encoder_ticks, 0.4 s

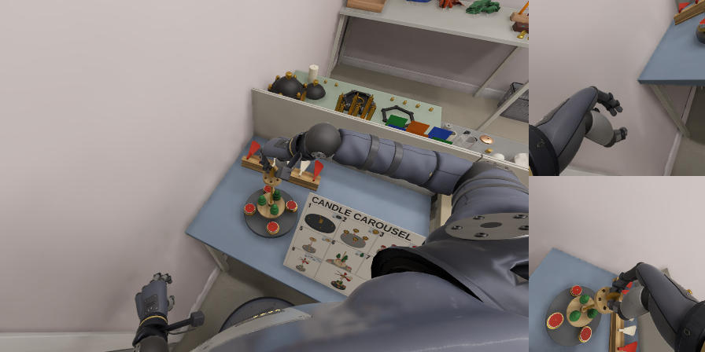R joints 30 57 -47 124 41 -61 29, 467 -188 1046, 4 2 -100, 88 48 5, 11, tips 16 31 124, 23 57 125, 9 58 126, -10 43 56, -22 42 51. L joints -36 22 -21 114 -44 -36 64, 310 200 842, 26 2 -97, -96 -8 -26, 30, tips 15 -24 124, 23 -69 125, 7 -69 125, -10 -40 66, -21 -39 60. Torso joints 874. Base. Head -21 55. Camera 117 -26 1574, 53 -21 -82, -36 -93 0
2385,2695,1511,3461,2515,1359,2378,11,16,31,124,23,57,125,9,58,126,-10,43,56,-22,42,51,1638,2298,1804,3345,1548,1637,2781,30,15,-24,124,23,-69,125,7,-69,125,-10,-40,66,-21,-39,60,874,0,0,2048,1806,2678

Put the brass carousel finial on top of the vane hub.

2374,2690,1506,3451,2501,1372,2376,0,18,55,115,21,45,121,5,45,120,-10,44,56,-22,42,51,1637,2298,1804,3345,1548,1637,2781,30,15,-24,124,23,-69,125,7,-69,125,-10,-40,66,-21,-39,60,874,0,0,2048,1807,2678
